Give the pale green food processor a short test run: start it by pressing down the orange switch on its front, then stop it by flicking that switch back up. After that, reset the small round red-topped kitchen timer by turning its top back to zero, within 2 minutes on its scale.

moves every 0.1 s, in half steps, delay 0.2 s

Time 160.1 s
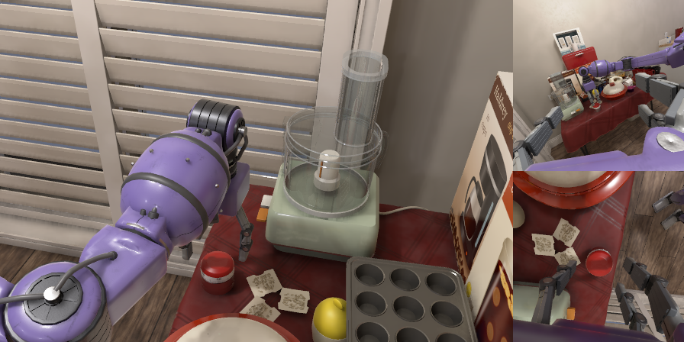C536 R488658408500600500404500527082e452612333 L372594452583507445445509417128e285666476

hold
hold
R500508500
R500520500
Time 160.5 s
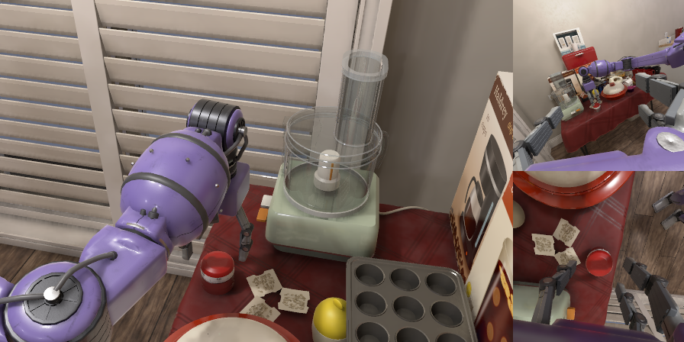C536 R488658408500600500404500527082e452612333 L372594452583507445445509417128e285666476

R500534500
R498540501
R498534501
R500522500
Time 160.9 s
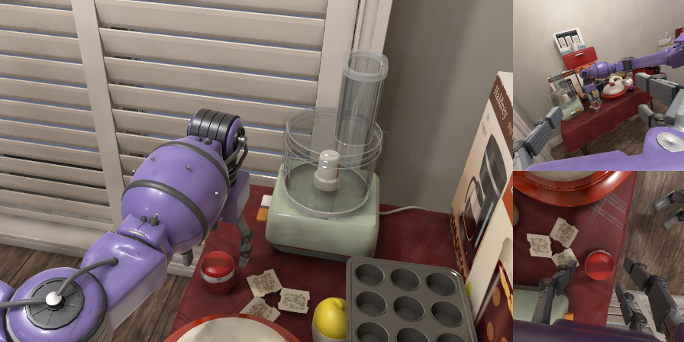C536 R488664408500600500404500527082e452614333 L372594452583507445445509417128e285666476

R500512500
hold
hold
R500500500502500499465
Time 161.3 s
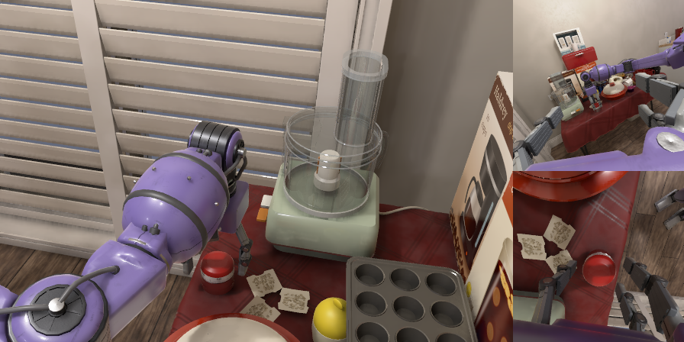C536 R488668408500600500404500527082e452617332 L372594452583507445445509417128e285666476

hold
hold
hold
hold
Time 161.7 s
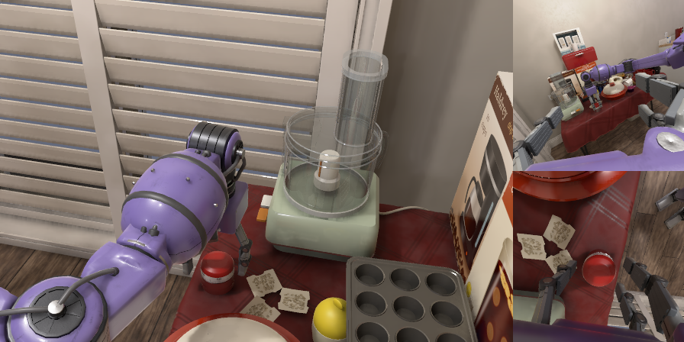C536 R488668408501600500404500527081e452617332 L372594452583507445445509417128e285666476

hold
hold
hold
hold
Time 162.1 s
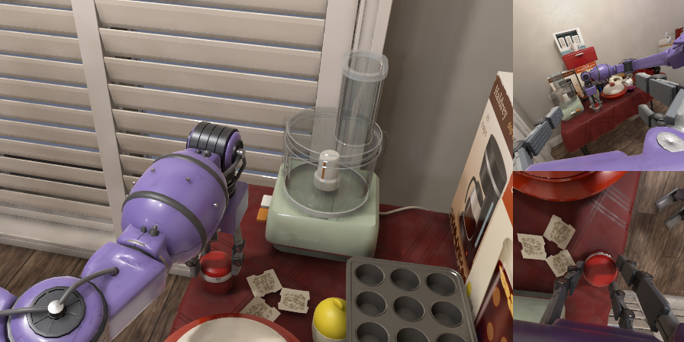C536 R488668408501600500404500527056e452617332 L372594452583507445445509417128e285666476

R500504500
R500510500
R500514500
R500518500
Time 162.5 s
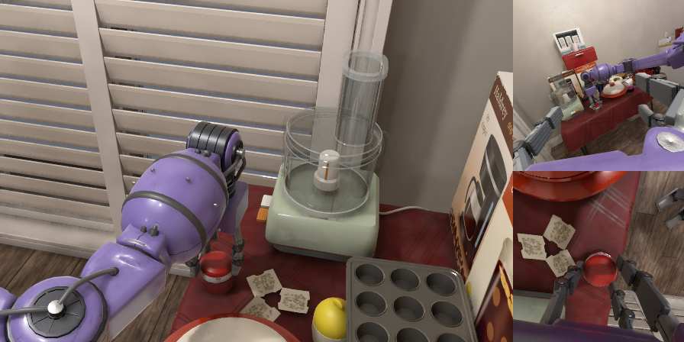C536 R488668408501600500404500527056e452617332 L372594452583507445445509417128e285666476

hold
hold
R500532500
R500542500500498503500
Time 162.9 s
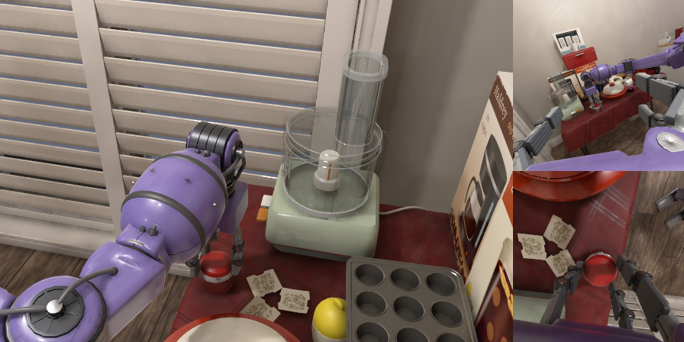C536 R488668408501600500404501527056e452617332 L372594452583507445445509417128e285666476

R500544500500482503500
R501544502500462503500
R501544502500440503500
R501544502498422501500e499506496
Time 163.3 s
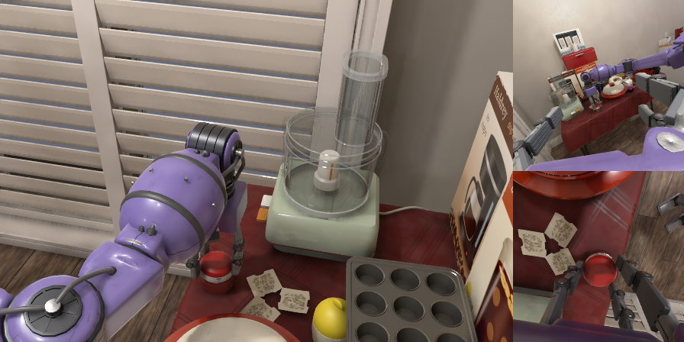C536 R488668408501600500402501519056e452617333 L371594452583507445445509417128e285666476

R500544503498414501500
R500544503498412501500
R500542503500412503500
R500542503500414503500
